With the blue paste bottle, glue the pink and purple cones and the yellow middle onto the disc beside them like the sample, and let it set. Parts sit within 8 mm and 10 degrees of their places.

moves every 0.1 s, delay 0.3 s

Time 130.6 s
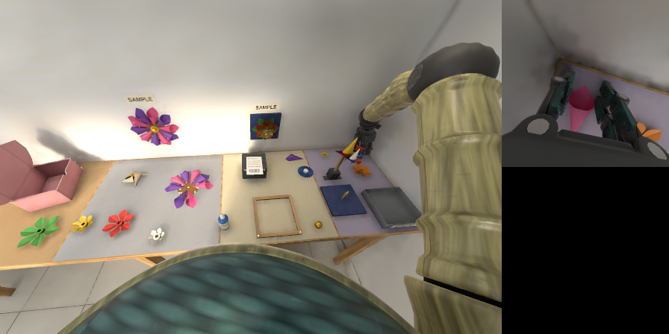C548 R656661425534594504511500401045e596532337

R489464490499498501500
R481459483499497502500
R473456478498496502500
R466456475497495502500e486451475
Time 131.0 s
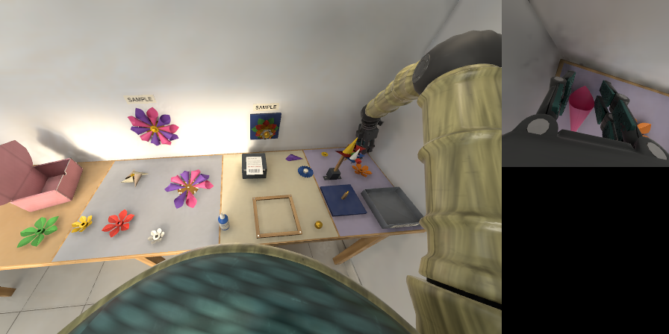C548 R655653424534594504512500401045e595526335

R460457477497494503500e486452473
R457459480497494503500e484457474
R454461484497494503500
R450463489497493504500
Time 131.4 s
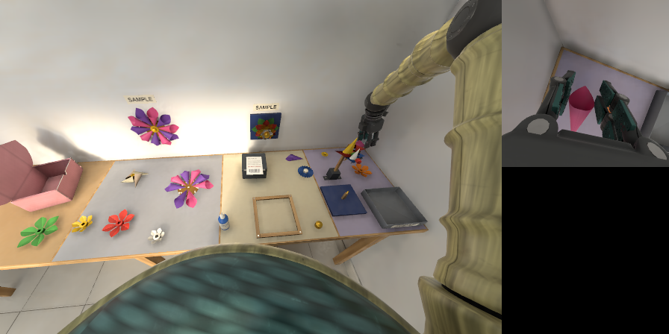C548 R645635416532595504517498402045e590506326

R447466495497492504500
R444470497496492505500
R442475499497492505500e487483487
R441480500497492504500e487486489
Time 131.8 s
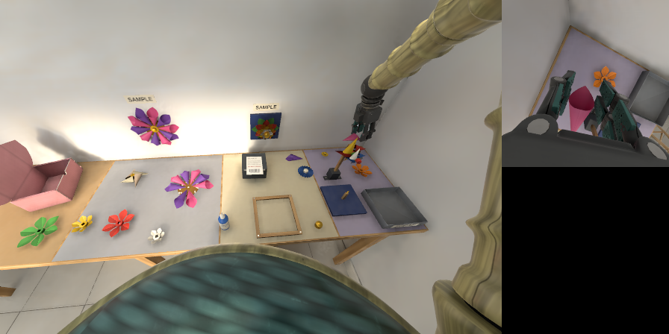C548 R625618408527596504527496404045e582489315

R439486499497492504500
R437492497497491505500
R437497490498492505500
R439498483498493505500
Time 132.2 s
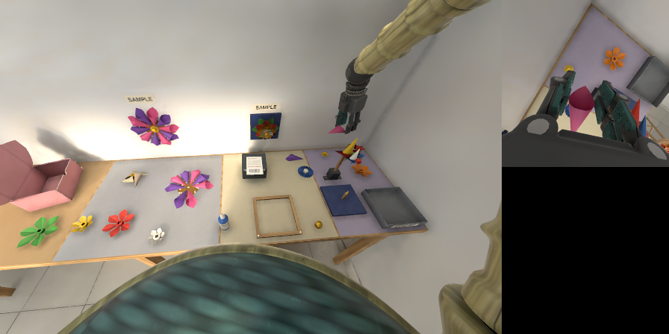C548 R601607407521598503539494408045e574480309

R443497474498493504500e487485484
R447496467499494504500
R453495463499495503500
R459494462499496503500
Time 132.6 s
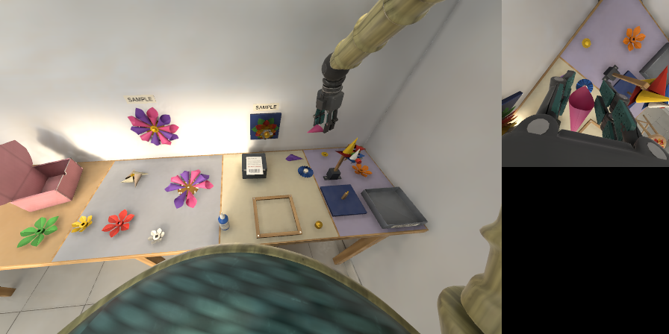C548 R575605403515599502550494413045e566476305

R466495466
R475496473499498502500
R484498482
R490499489e502496494
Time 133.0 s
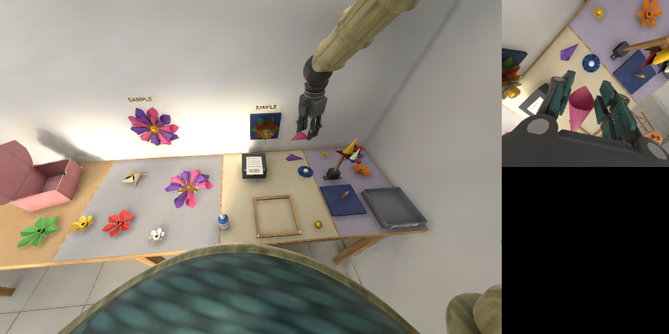C548 R555603388511599502556495418045e559467295

R495499495e504499498
R498500498e502500500
Re501500501
hold
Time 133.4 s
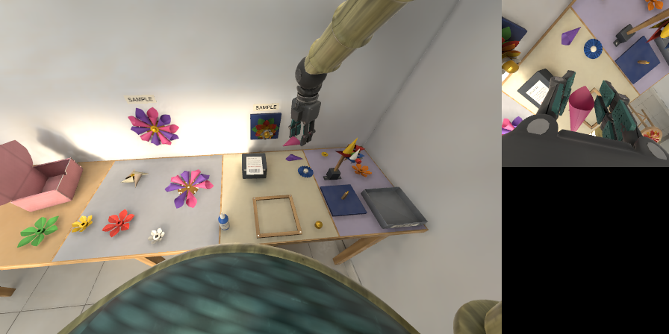C548 R547602379509600502558496419045e556464289

B500500501
B500500508
B500500521
B500500536
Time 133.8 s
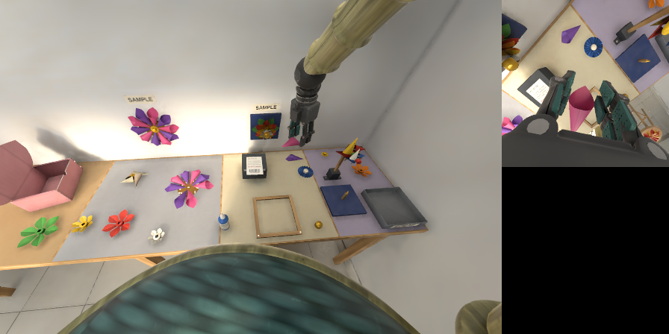C548 R546602379509600501558496419045e557464289

R498500501 B500500549
R498500501 B500500559
B500500566
R499500500 B500500571
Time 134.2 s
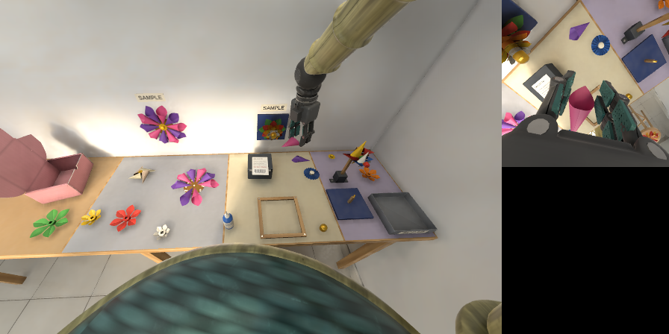C548 R546602379509600501558496419045e557464289

B500500572
R499499500 B500500570
B500500565
B500500557
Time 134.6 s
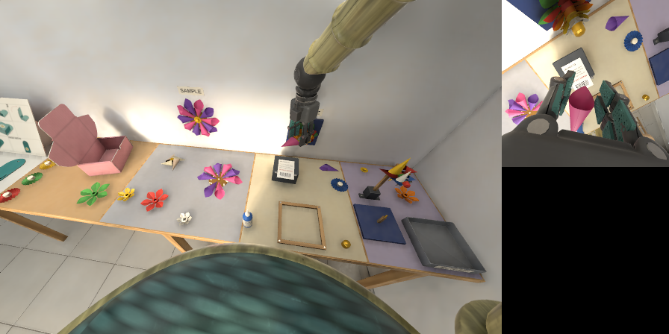C548 R546602379509600501558496419045e557464289

B500500545
R501500499 B500500532
B500500517
R502500499
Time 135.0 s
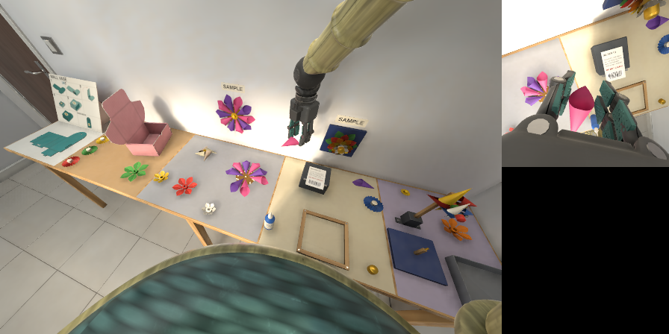C548 R546602379509600501558495419045e557464289

hold
hold
hold
hold
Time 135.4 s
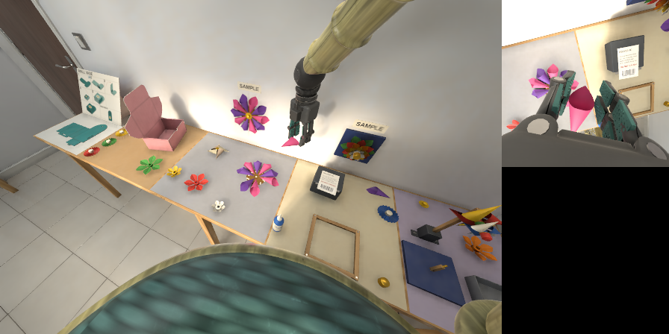C548 R546602379509600501558495419045e557464289

R497501499500497500500
R494502499499492501500
R488505498498486503500
R483507497498479504500
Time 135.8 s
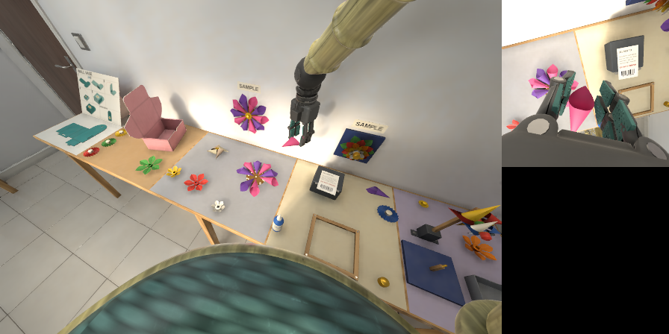C548 R546602379509600501558496419045e557464289

R478510496498473505500
R473512496498468505500
R469513496499466506500e532516516
R468515497500466506500e532519519
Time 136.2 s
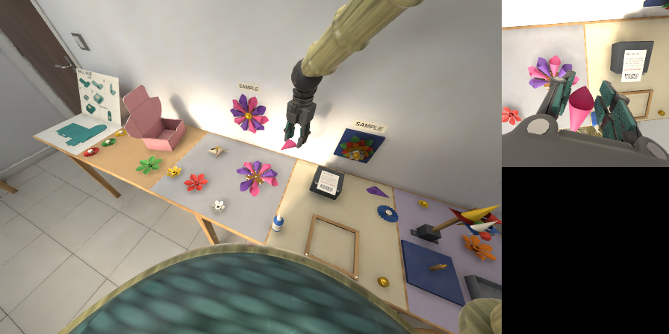C548 R541604378505600500573496432045e562465291

R468516498500466506500e528522521
R467516498501465507500e524524523
R467517498502466507500e522525523
R467518498502466507500e520528524
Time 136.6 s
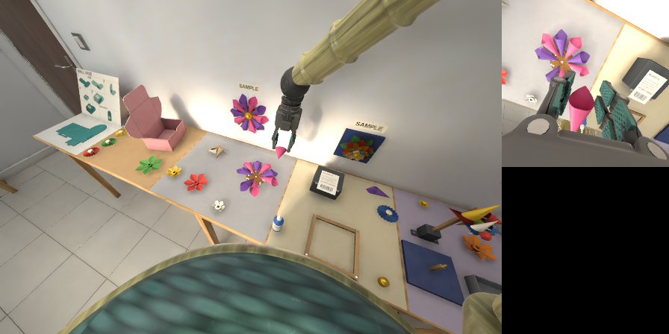C548 R529610376497600499597502476045e575471298

R467519498503466507500e518530525
R468520499504466507500e516531525
R468520499505466507500e514533526
R469522498506466507500e512535525
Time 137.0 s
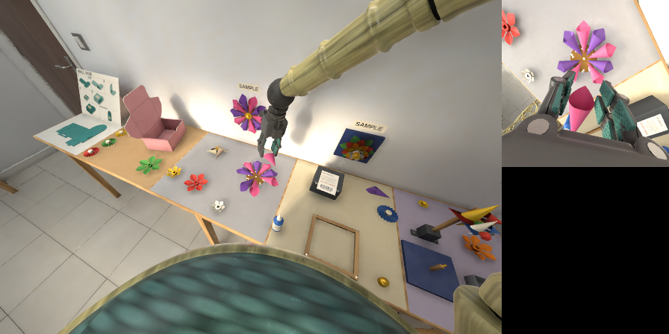C548 R514617375489599497595512528045e584482308

R470522498506467507500e510536524
R470523498507467507500e509538524
R472523499508467507500e508539523
R474523499508467507500
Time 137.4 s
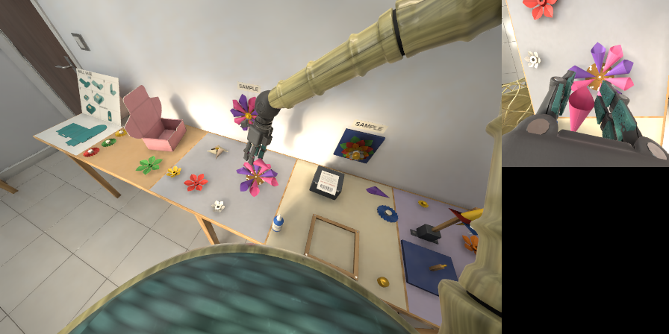C548 R500626375480598496567517572045e589497319

R477523499508468507500
R480524499508471507500
R484525500508476506500
R489525500506482504500e503530512
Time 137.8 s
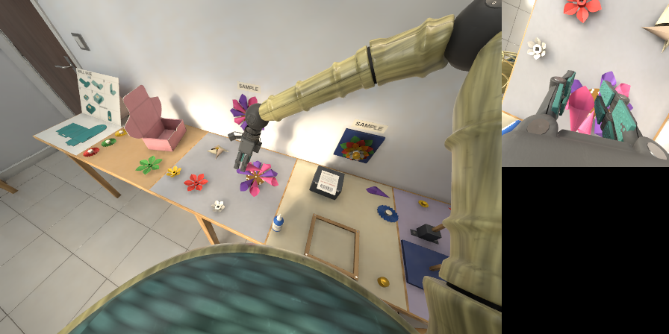C548 R488636374473596494521512597045e592513329

R494520499504490502500
R498514499502496501500
hold
R500502500
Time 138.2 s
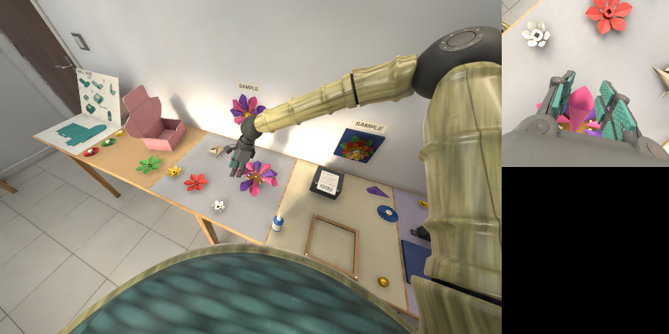C548 R481647374467594493484502599045e593528336

R500500500
hold
hold
hold
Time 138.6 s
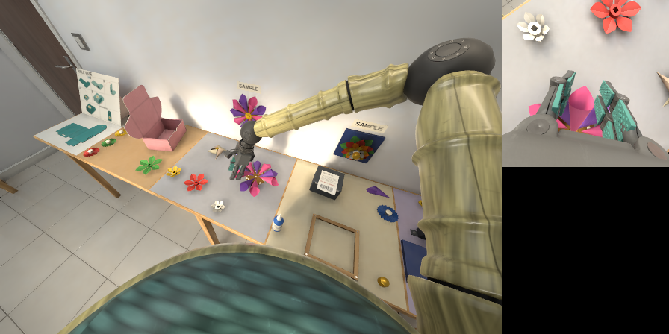C548 R480650374467594493480500598045e593531337

R499504502
R498509503
R498513503
R499514503
R500514502
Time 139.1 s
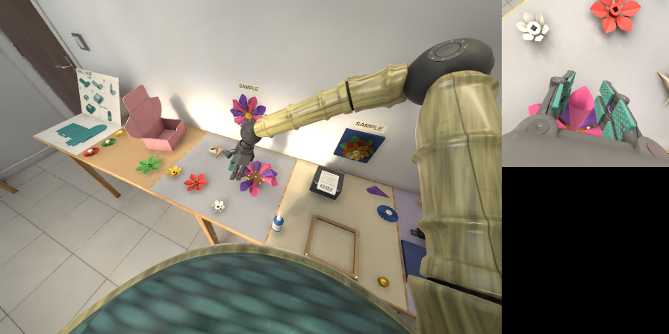C548 R480651374467594493480500598045e593531338

R500513501
R499510500
R499506499
R500503499
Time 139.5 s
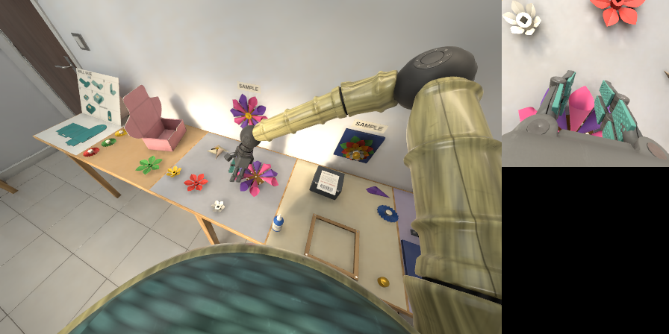C548 R480657375467594493480500598045e591535339

R500502500
Re502504501
R500501500500500500505
hold
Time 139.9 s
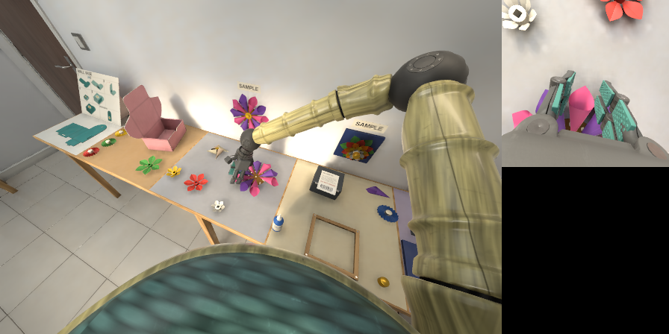C548 R479660375466594493480500598045e590536340

hold
hold
hold
hold
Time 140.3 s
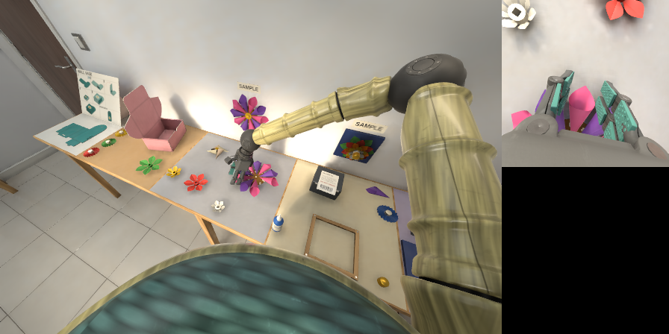C548 R479661375467594493480500598051e590537340

R500494500
R501486499500501500500
R505475498499505500500
R512466497497509499503
R525462494494518499500e521466479
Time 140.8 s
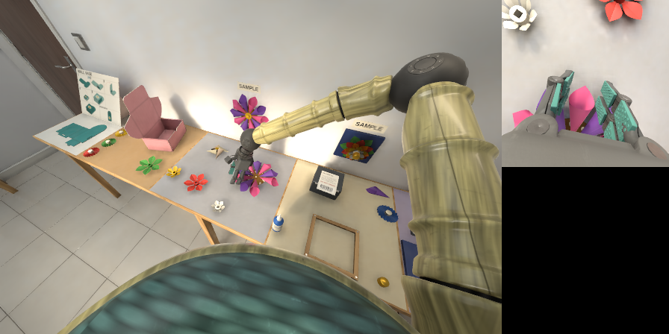C548 R480659375466594493481500598051e591537340

R536464489492527499507e526460472
R545468487491532498500e528458467
R547474486490533498503
R549479485490533499500
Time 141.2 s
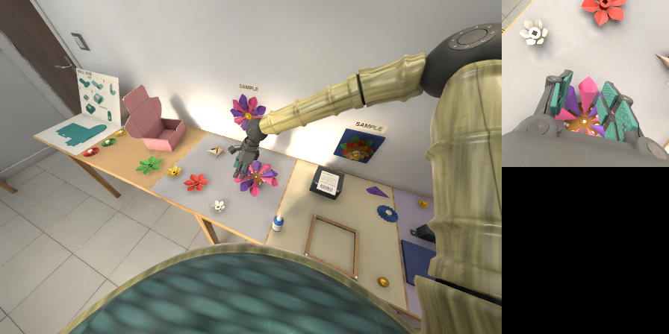C548 R488645373466594495502506600056e596525334

R552482485490533499500
R555484483490533499500
R556487482490533499500e526472460
R557489482490533500500
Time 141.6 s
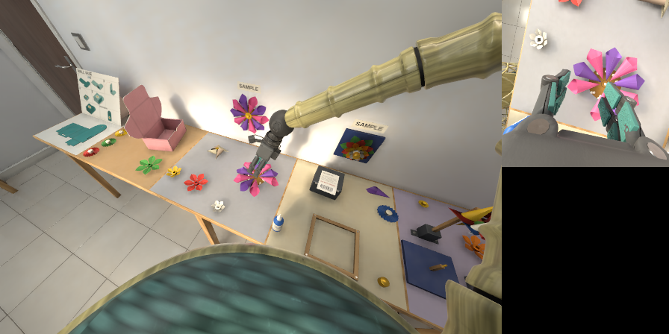C548 R508634367467594499549518585061e608507319

R558491482490533500500
R559492481490533500500
R558493482490533500500e520482458
R559496483490533500500e519485459
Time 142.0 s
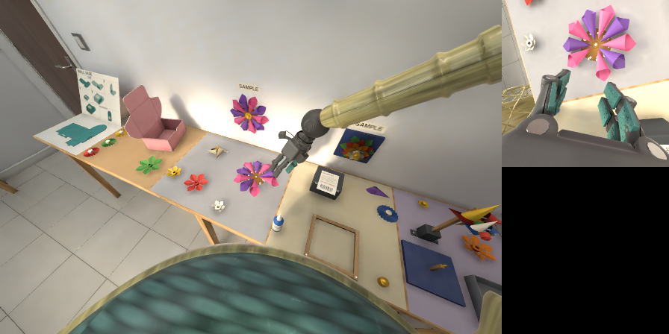C548 R533628360467594502583528548061e619495301

R560498483490533500500e516487461
R560499484490534501500e514488463
R559501484490534501500e512490466
R559503485490533501500e510492470
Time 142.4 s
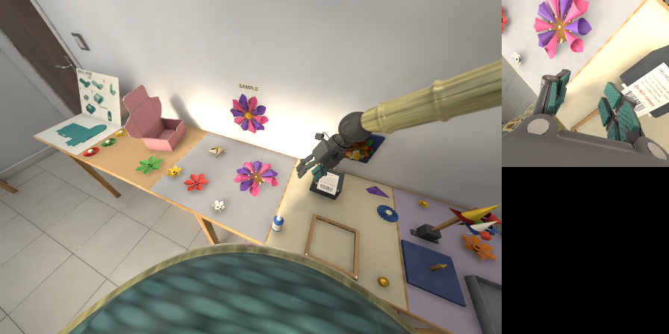C548 R558625352467594505594533498061e629487283

R559505487490533502500
R558507490490533502500
R557508492490533502500
R555509496491533502500
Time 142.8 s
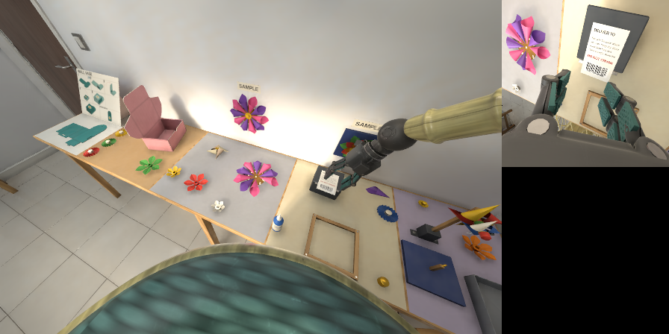C548 R584625346468594508580532448061e636484267

R553511500491533502500
R551513505491533503500e503505504
R548514510490534503500e503508510
R545516517490534503500e501510520
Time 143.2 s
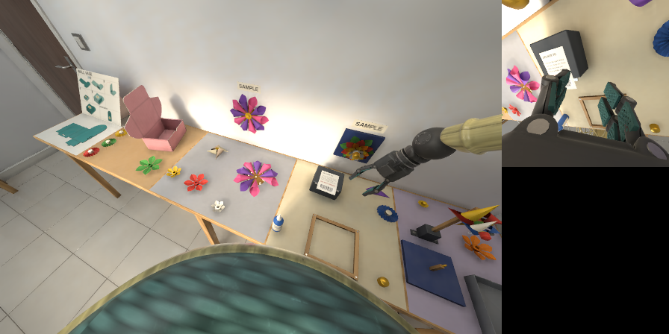C548 R607629343468594511543525413061e639483259

R541517523491533504500e499512528
R535520529492531504500e498516533
R530522531493529503500e498519535
R521523527495522502500
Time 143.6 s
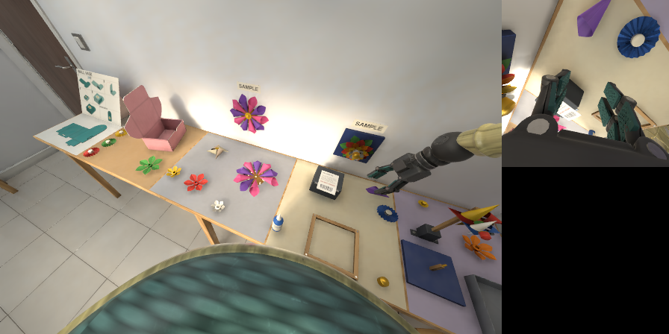C548 R628635349469594514493512401061e641487263

R513521520496515502500
R506516511498508501500
R502510505500503500500
R499504502
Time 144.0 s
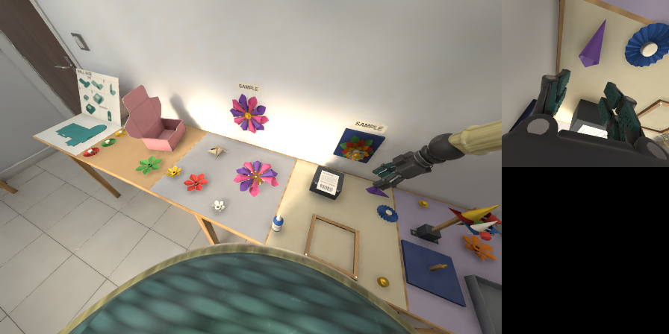C548 R639645360469594516457501410061e640494277

R499501501
R499500500
hold
R500499499
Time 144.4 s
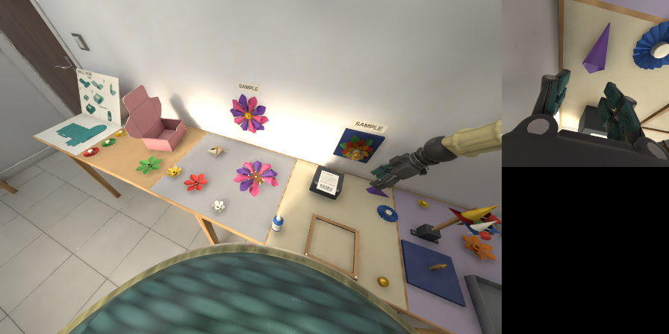C548 R640648363470594516452500412061e641499282

hold
hold
R500499500
hold
hold
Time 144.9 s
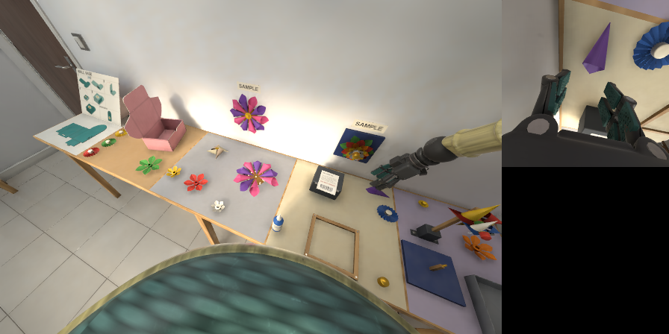C548 R640648362470594516452500412061e641498281

hold
R497505498
R496511497
R496517497
R496519498
R497518499
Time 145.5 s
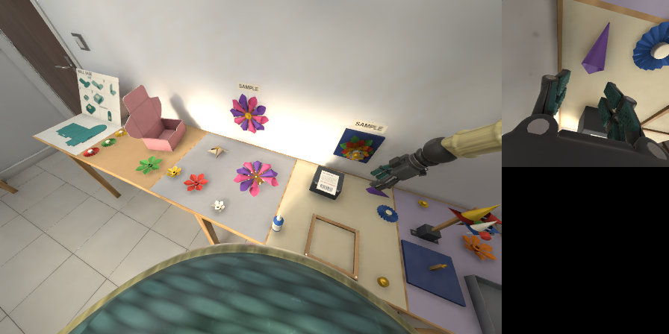C548 R640650362470594516452500412061e641499282

R499515500
R500511500
R500506500
R500502500
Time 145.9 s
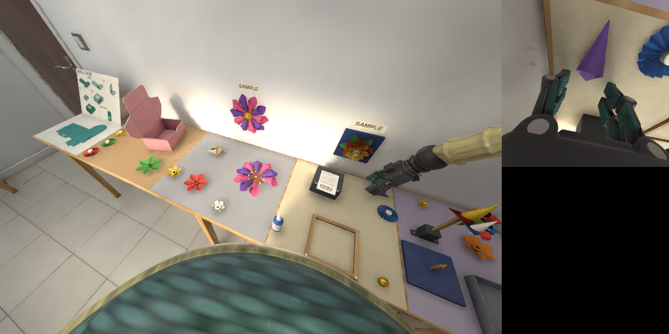C548 R639658361470594516452500412061e643503284

hold
R499499500500500500483
hold
hold
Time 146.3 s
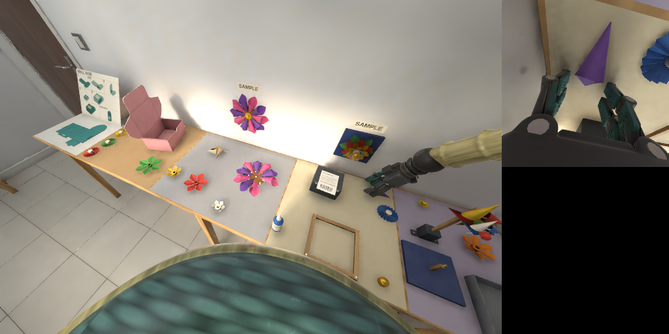C548 R639660361470594516452500412061e644506286

hold
hold
R500500500500500500497
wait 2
R499494499
R499487498
